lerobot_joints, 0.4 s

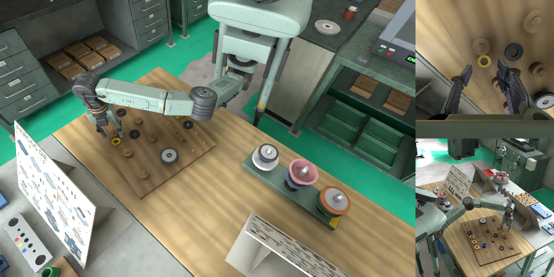R joints 3 109 88 69 72 99 69, 697 -381 91, 0 0 -100, -61 79 0, 52. Torso joints 583. Base. Camera 1059 138 835, -54 -17 -82, -37 93 5
{"j1.pos": 2.9, "j2.pos": 109.3, "j3.pos": 87.9, "j4.pos": 68.6, "j5.pos": 72.4, "j6.pos": 99.0, "j7.pos": 69.4, "grip.pos": 43, "t1.pos": 582.7, "forward.pos": 0.0, "left.pos": 0.0, "turn_left.pos": 0.0}

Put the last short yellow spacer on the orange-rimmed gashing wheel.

{"j1.pos": 3.1, "j2.pos": 109.2, "j3.pos": 88.0, "j4.pos": 68.3, "j5.pos": 72.8, "j6.pos": 98.6, "j7.pos": 69.5, "grip.pos": 43, "t1.pos": 582.7, "forward.pos": -0.1, "left.pos": -0.1, "turn_left.pos": 0.0}
